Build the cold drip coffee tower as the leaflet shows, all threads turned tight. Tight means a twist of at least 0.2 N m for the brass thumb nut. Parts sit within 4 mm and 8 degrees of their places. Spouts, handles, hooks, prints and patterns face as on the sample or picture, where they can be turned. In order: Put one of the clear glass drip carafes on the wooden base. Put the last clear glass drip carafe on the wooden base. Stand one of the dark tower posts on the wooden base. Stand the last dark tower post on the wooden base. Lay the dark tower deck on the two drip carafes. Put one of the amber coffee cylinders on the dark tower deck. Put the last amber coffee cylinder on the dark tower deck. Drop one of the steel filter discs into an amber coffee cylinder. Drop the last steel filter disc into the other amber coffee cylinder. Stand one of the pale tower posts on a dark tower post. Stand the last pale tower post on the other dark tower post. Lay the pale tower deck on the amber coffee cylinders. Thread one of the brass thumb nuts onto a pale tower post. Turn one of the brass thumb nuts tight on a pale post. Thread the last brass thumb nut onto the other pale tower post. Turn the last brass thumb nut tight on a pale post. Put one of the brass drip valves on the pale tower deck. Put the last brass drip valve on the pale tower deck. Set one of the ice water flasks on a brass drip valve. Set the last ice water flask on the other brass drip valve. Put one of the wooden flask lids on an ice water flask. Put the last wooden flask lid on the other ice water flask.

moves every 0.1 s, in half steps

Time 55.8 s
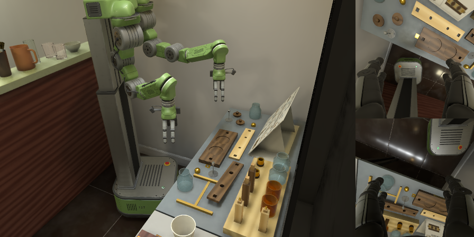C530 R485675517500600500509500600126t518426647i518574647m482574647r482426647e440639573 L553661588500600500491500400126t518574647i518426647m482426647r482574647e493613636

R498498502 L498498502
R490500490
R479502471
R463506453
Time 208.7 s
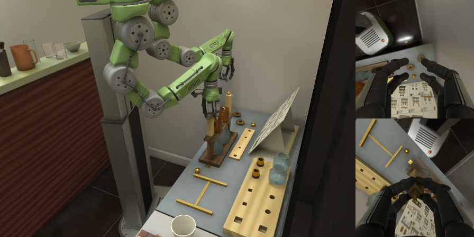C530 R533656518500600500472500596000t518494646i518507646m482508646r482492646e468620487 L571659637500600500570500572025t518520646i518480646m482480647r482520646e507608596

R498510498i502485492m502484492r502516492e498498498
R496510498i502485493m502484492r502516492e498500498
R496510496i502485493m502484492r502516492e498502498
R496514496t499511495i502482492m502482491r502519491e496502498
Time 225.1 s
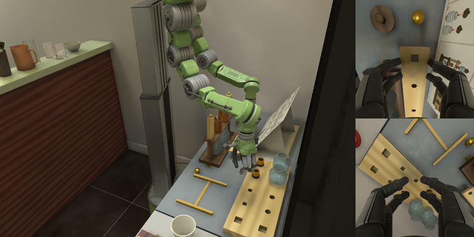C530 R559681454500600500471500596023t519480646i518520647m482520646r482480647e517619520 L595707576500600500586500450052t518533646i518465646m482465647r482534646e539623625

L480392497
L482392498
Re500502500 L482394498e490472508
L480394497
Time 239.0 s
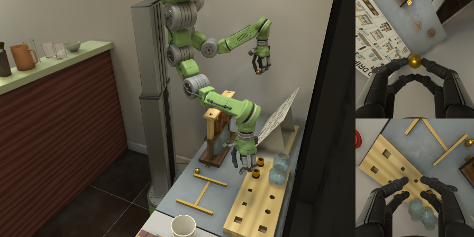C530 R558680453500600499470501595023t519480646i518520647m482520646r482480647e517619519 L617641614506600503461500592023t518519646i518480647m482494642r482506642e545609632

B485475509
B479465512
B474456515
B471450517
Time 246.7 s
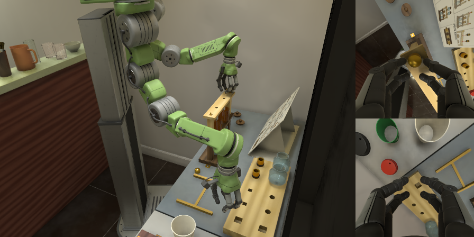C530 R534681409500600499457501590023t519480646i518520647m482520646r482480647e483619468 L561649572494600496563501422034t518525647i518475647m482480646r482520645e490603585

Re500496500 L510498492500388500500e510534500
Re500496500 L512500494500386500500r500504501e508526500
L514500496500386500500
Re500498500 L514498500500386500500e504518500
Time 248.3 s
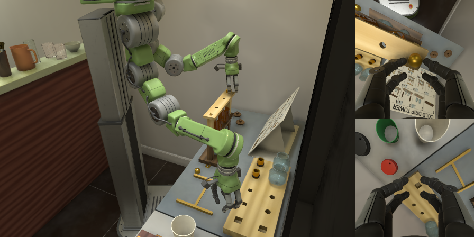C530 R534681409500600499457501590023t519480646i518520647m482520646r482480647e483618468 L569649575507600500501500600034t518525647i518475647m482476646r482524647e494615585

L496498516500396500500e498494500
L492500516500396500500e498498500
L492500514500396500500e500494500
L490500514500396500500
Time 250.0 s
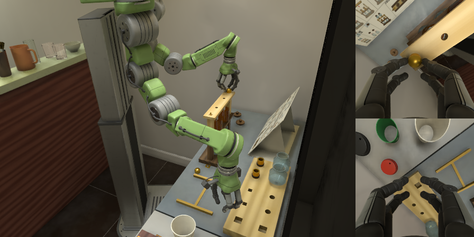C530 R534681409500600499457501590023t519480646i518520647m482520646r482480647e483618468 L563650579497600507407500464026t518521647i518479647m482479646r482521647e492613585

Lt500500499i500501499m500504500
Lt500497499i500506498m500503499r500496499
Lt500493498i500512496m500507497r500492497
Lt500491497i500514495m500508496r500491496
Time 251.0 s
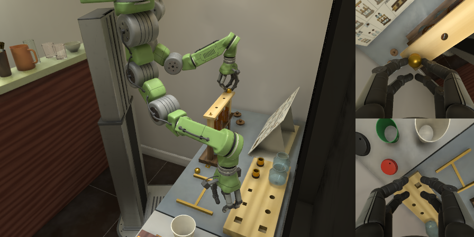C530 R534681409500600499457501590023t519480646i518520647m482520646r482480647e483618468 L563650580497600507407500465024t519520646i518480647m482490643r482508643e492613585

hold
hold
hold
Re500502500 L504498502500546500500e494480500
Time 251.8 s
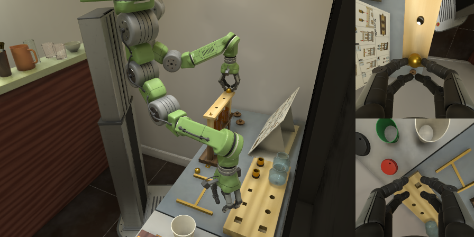C530 R534681409500600499457501590023t519480646i518520647m482520646r482480647e483618468 L567650579504600506412500548024t519520646i518480647m482490643r482508643e491609585

L510498492500610500500
L508498490500610500500
L504498488500612500500
L502498486500612500500
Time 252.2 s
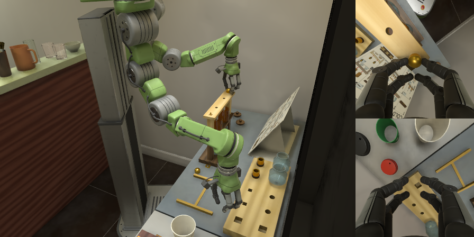C530 R534681409500600499457501590023t519480646i518520647m482520646r482480647e483618468 L569650577507600502476500597024t519520647i518480647m482490643r482508643e491607585

L500498486498610500500
L496498486498610500500
L492498486500612500500
L488498488500612500500
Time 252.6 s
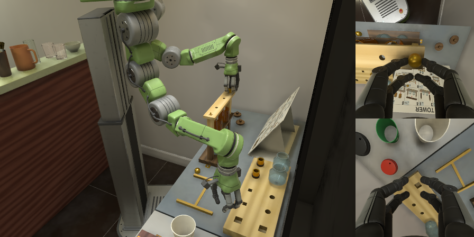C530 R534681409500600499457501590023t519480646i518520647m482520646r482480647e483618468 L568650573505600496556500583024t519520647i518480647m482490643r482508643e490604585

L486498490500610500500
L486498492500610500500
L484498496500612500500
L482498500498612500500
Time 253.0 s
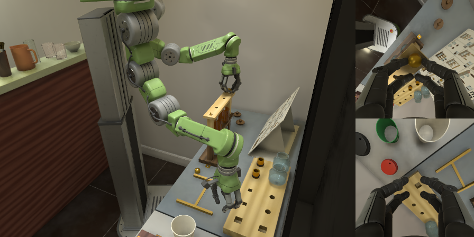C530 R534681409500600499457501590023t519480646i518520647m482520646r482480647e483618468 L565650571500600493599500514024t519520647i518480647m482490643r482508643e490600586

L482498502498612500500e500494500
L482498506500610500500e502502500
L484498508500610500500e500498500
L486498510500612500500e502496500
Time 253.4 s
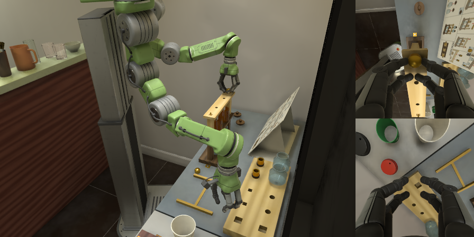C530 R534680409500600499457501590023t519480646i518520647m482520646r482480647e483618468 L562650572495600495577500436024t519520647i518480647m482490643r482508643e489599586

L488498514500612500500e502498500
L490498516500612500500e502500500
Re500502500 L494498516500604500500e500496500
L496498510500564500500e500498500
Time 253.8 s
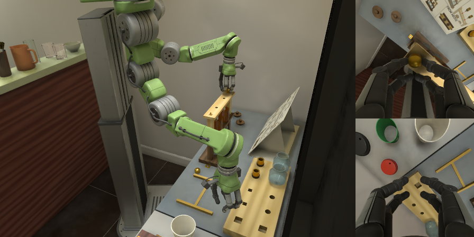C530 R534681409500600499457501590023t519480646i518520647m482520646r482480647e483618468 L560650575493600499512500401024t519520647i518480647m482490643r482508643e489599586

L498498504500524500500e500500500
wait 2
Lt500494498i500510497
Lt500498499i500503499
Lt500501500i500499500m500499500r500501500
Lt500501500i500499500m500498500r500502500
L498498502t500502500i500498500m500497500r500503500
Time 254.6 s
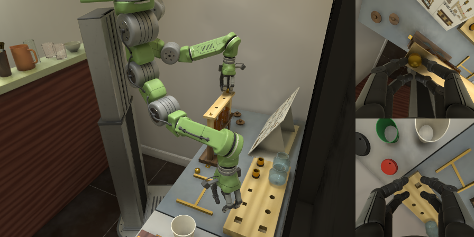C530 R534681409500600499457501590023t519480646i518520647m482520646r482480647e483618468 L560650575492600500507500400027t519521647i518478647m482489643r482508643e489599585

Lt500502500i500498500m500497500r500503500
Lt500504500i500496500m500493501r500507501
Lt500503500i500498499m500491502r500511502
Lt500501500m500491503r500511503
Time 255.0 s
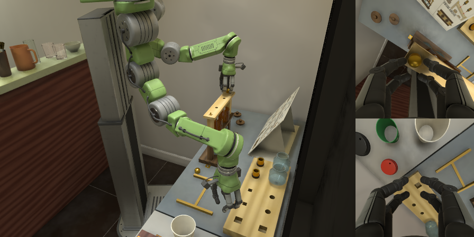C530 R534681409500600499457501590023t519480646i518520647m482520646r482480647e483618468 L560650575492600500507500400034t519525647i518475647m482481644r482517645e489599585

Lm500493502r500509502
L498498500500494500500
L500496496500454498500
L502494490500412498500m500498501
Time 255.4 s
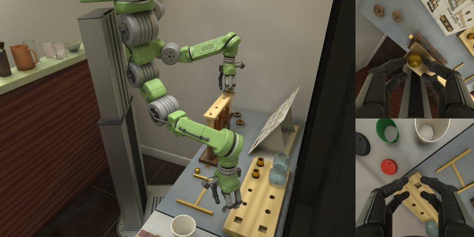C530 R534681409500600499457501590023t519480646i518520647m482520646r482480647e483618468 L561649574493600499521500402033t519525647i518475646m482477646r482524646e489600585

L504496488500394500500
L506498488498390500500
L510498490498388500500
L512498494500390500500r500501501
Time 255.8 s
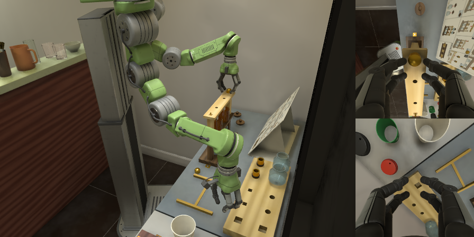C530 R534681409500600499457501590023t519480646i518520647m482520646r482480647e483618468 L563649571496600494586500449033t519525647i518475646m482475647r482524646e491605585

L512500498500390500500
L512500500500390500500
L514500504500390500500
L514498506500390500500e508514500
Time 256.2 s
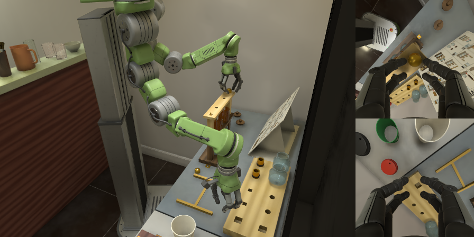C530 R534681409500600499457501590023t519480646i518520647m482520646r482480647e483618468 L566649571503600494593500538033t519525647i518475646m482475647r482525647e492611585

L512498510500390500500e502508500
Re500492500 L510498512500388500500e506516500
L508500514500388500500e506514500
L504500516500390500500e502506500
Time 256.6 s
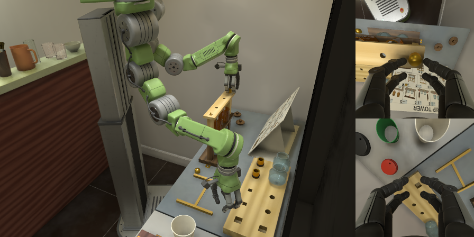C530 R534680409500600499457501590023t519480646i518520647m482520646r482480647e483617468 L569649573506600497544500590033t519525647i518475646m482475647r482525647e494614585

L500500518500390500500e498502500
L498498516500390500500e500500500
L496498516500390500500e500498500
L492500516500390500500e500496500
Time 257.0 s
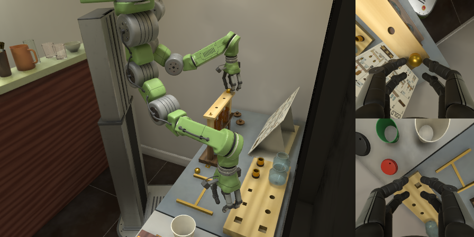C530 R534681409500600499457501590023t519480646i518520647m482520646r482480647e483618468 L569649577506600503454500589033t519525647i518475646m482475647r482525647e493614585

Re500500500 L488500516500388500500e494486500
L486500514500388500500
L486500510500388498500
L484502506500390498500
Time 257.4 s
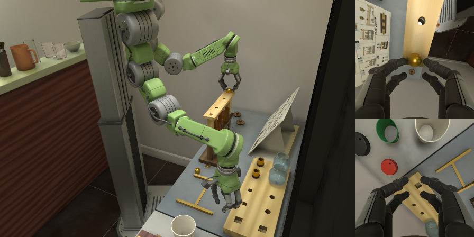C530 R534681409500600499457501590023t519480646i518520647m482520646r482480647e483618468 L566649580502600507403500525033t519525647i518475646m482475647r482525647e493613585

L484500504500390500500
L484500502500398500500
L488502500500436500500
L494500500500476500500
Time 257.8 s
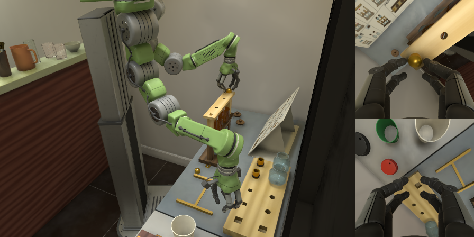C530 R534681409500600499457501590023t519480646i518520647m482520646r482480647e483618468 L563650579498600507406500467033t519525647i518475646m482475647r482525647e493613585

hold
hold
L498500504
L496502504
hold
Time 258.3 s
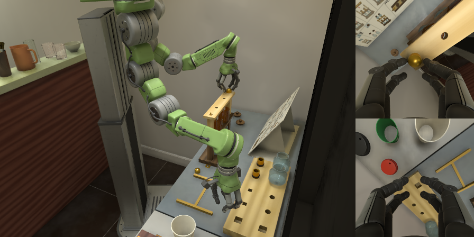C530 R534681409500600499457501590023t519480646i518520647m482520646r482480647e483618468 L563650580498600507406500466033t519525647i518475646m482475647r482525647e492613585

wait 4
L498500502
hold
L498500502
hold
hold
Le500492500
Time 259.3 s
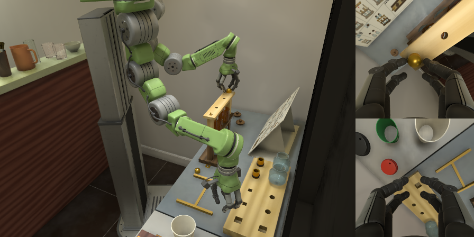C530 R534681409500600499457501590023t519480646i518520647m482520646r482480647e483618468 L563650580498600507406500466033t519525647i518475646m482475647r482525647e492613585

L498498500
hold
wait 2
Lt500497500i500502500m500503500r500496500
Lt500491500i500508500m500509500r500491500
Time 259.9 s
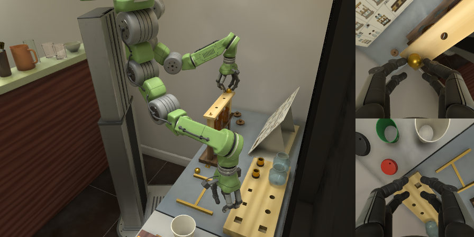C530 R534681409500600499457501590023t519480646i518520647m482520646r482480647e483617468 L563650579498600507406500466032t519524647i518476646m482475647r482524647e492612585

L498500502t500489500i500511500m500512500r500489500
Lt500492497i500512497m500512496r500488496
Lt500481490i500529486m500526486r500473486
Lt500470482i500544472m500537474r500463474
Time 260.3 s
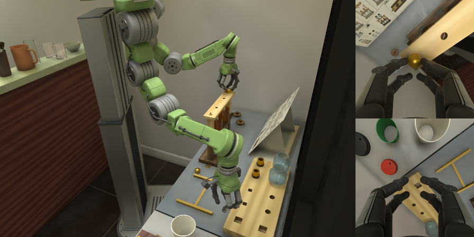C530 R534681409500600499457501590023t519480646i518520647m482520646r482480647e483617468 L563650579498600507406500466024t519519647i518479647m482488645r482512645e492612585

Lt500469482i500544471r500469478
L498498502t500466480i500547469m500531479r500469478
L498500502t500466481
hold
hold
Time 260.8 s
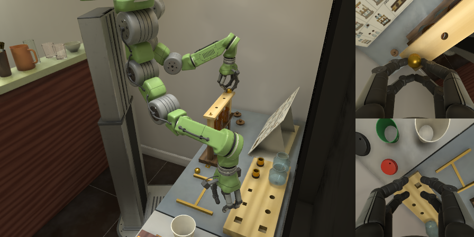C530 R534681409500600499457501590023t519480646i518520647m482520646r482480647e483617468 L563650580498600507406500466021t519517646i518480646m482495641r482505641e492613585

hold
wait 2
L506498504500544500500
L512498504500590500500
L514498500498606500500
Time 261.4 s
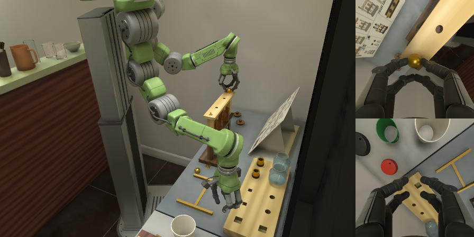C530 R534681409500600499457501590023t519480646i518520647m482520646r482480647e483617468 L565650580500600508400500499021t519518646i518480646m482495641r482505641e492612585

L512498498498608500500
L512498496500608500500
L510498492500608500500
L508498488500608500500
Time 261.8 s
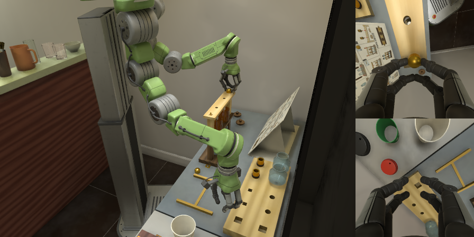C530 R534681409500600499457501590023t519480646i518520647m482520646r482480647e483617468 L568650579504600505423500564021t519518646i518480646m482495641r482505641e492611585

L504498488500608498500
L502498488500608500500
L500498486500608500500
L496498486498608500500
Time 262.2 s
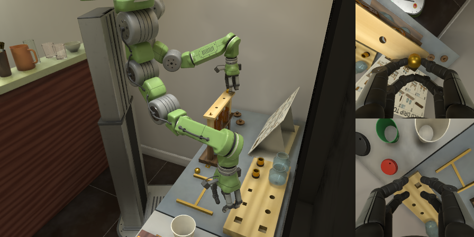C530 R534681409500600499457501590023t519480646i518520647m482520646r482480647e483617468 L569650575507600500504500600021t519518646i518480646m482495641r482505641e491609585

L492498486498608500500
L490498488500608500500
L488498490500608500500
L484498492500608500500
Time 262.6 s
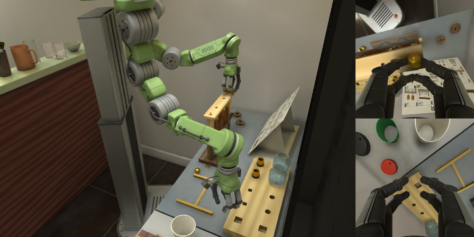C530 R534681409500600499457501590023t519480646i518520647m482520646r482480647e483617468 L568650572504600495575500566021t519517646i518480646m482495641r482505641e490605585

L484498496500608500500
L482498498500608500500
L482498502500610500500
L482498504500610500500
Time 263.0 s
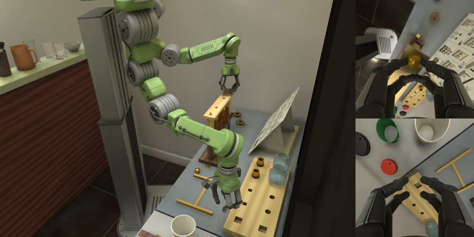C530 R534681409500600499457501590023t519480646i518520647m482520646r482480647e483617468 L564651571499600493600500491021t519517646i518480646m482495641r482505641e489601586

L484498506500600500500
L490498506500562500500
L496498504500524500500
L498498502
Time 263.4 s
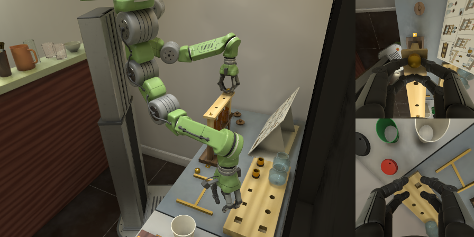C530 R534681409500600499457501590023t519480646i518520647m482520646r482480647e483617468 L562651572496600494584500445021t519517646i518480646m482495641r482505641e489598586

hold
L498498502500506500500
L494498506500538500500e504504500
L492498508500572500500
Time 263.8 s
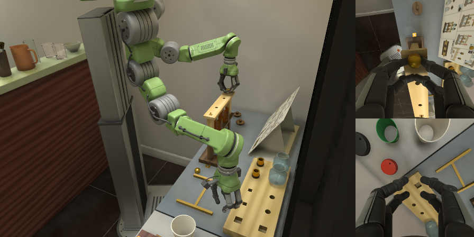C530 R534681409500600499457501590023t519480646i518520647m482520646r482480647e483617468 L562651572495600495576500436021t519517646i518480646m482495641r482505641e489598586

L492498512500590500500e504498500
L494498512500586500500e504498500
L496498508500554500500
L498498504500520500500
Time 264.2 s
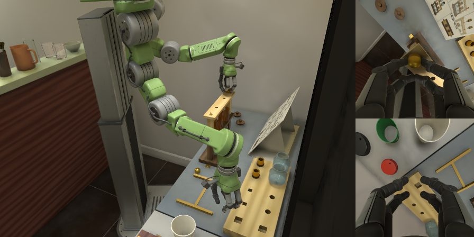C530 R534680409500600499457501590023t519480646i518520647m482520646r482480647e483618468 L561651574493600498531500405021t519517646i518480646m482495641r482505641e489598586

L498498502
hold
L498498502500506500500
L496498506500536500500e502500500
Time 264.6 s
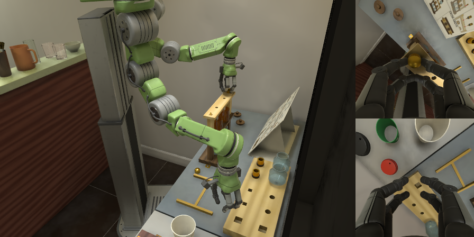C530 R534681409500600499457501590023t519480646i518520647m482520646r482480647e483618468 L561651574493600498529500404021t519517646i518480646m482495641r482505641e489597586

L496498512500570500500e500502500
L498498514500586500500e500500500
L500498514500582500500e500496500
L500498510500552498500e500496500
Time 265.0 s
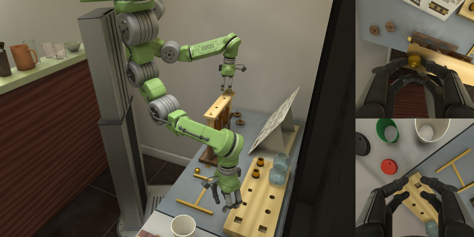C530 R534681409500600499457501590023t519480646i518520647m482520646r482480647e483618468 L561651576493600502471500404021t519518646i518480646m482495641r482505641e489597585

Le500498500
L498498502500502500500
hold
Lt499467482i501547468
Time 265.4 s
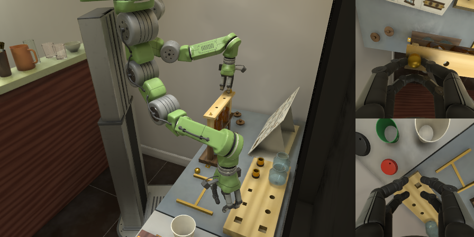C530 R534681409500600499457501590023t519480646i518520647m482520646r482480647e483617468 L561651577493600503464500407021t519517646i518480646m482495641r482505641e489597586

Lt500474488i501538479m500524485r500475485
Lt500491497i500515495m500509496r500491496
Lt501500500i500500501m500500501r500501500
Lt500501500i500499500m500499500
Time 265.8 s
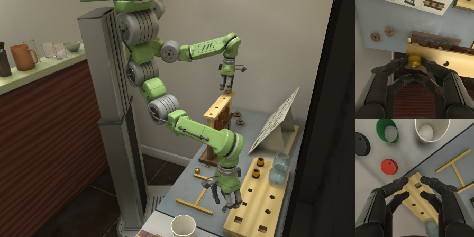C530 R534681409500600499457501590023t519480646i518520647m482520646r482480647e483617468 L561650577493600503464500407024t519519646i518479647m482494642r482506642e489597586

Lt500501499i500499499m500499499r500501499
Lt500502499i500499499m500498499r500501499
Lt500504500i500496500m500493501r500506501
Lt500505500i500495500m500488503r500512503
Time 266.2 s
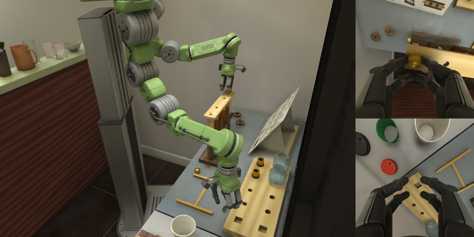C530 R534681409500600499457501590023t519480646i518520647m482520646r482480647e483617468 L561650577493600503464500407031t519523646i518476646m482490642r482510642e489597586

Lt500503501i500497500m500487504r500513504
Li500501500m500489503r500511503
Li500502500m500493502r500507502
hold
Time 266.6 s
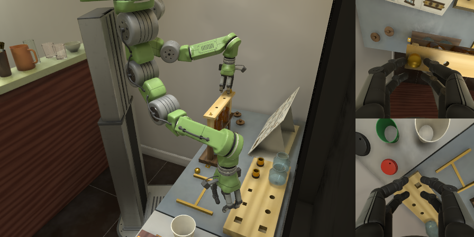C530 R534681409500600499457501590023t519480646i518520647m482520646r482480647e483617468 L561650577493600503464500407034t519525647i518475646m482478645r482522646e489597586

Lm500498501r500502501
L498498502
L498496502
hold
hold
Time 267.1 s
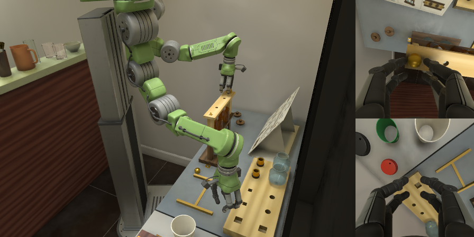C530 R534681409500600499457501590023t519480646i518520647m482520646r482480647e483617468 L561650577493600503464500407033t519525647i518476646m482476646r482524647e489597586

hold
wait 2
L498496494500452500500
L496494488500404500500
L498496486500384500500
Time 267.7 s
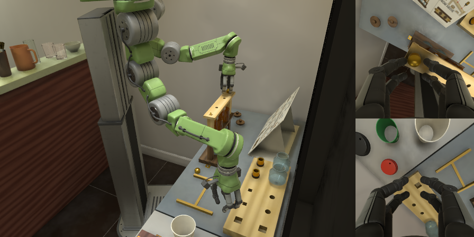C530 R534681409500600499457501590023t519480646i518520647m482520646r482480647e483617468 L561649575493600500509501400033t519525647i518476646m482476646r482524647e490598585

L502498486500382498500
L506498486500384500500
L508498488500384500500
L510500492500382500500
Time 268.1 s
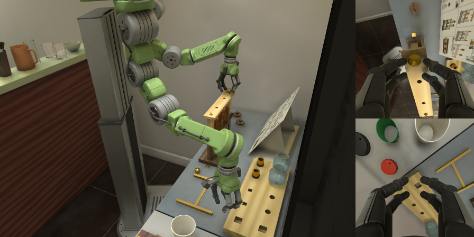C530 R534681409500600499457501590023t519480646i518520647m482520646r482480647e483617468 L563649571496600495583501444033t519525647i518476646m482476646r482524647e491604585

L512500494500382500500
L514498498500384500500
L514498502500384500500
L514500506500382500500
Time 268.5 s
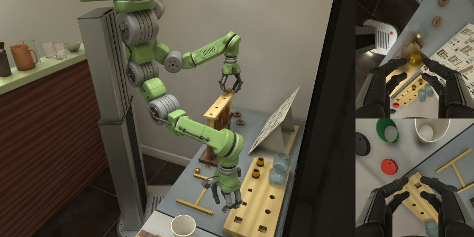C530 R534681409500600499457501590023t519480646i518520647m482520646r482480647e483617468 L566649571501600493599501517033t519525647i518476646m482476646r482524647e493611585

L514500508500384500500
L512500512500384498500e506514500
L508498514500382498500e500508500
L506498516500384500500e502506500
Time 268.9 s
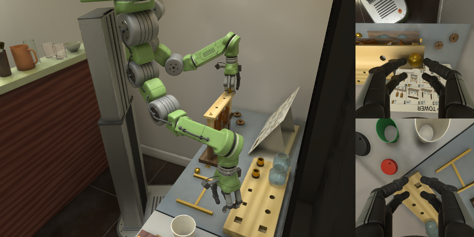C530 R534681409500600499457501590023t519480646i518520647m482520646r482480647e483618469 L569649573507600497540500591033t519525647i518476646m482476646r482524647e493614585

Re502500500 L502500516500384500500e506506500
L500500518500382500500e500500500
L496498518500382500500e500494500
L492498518500382500500e500492500
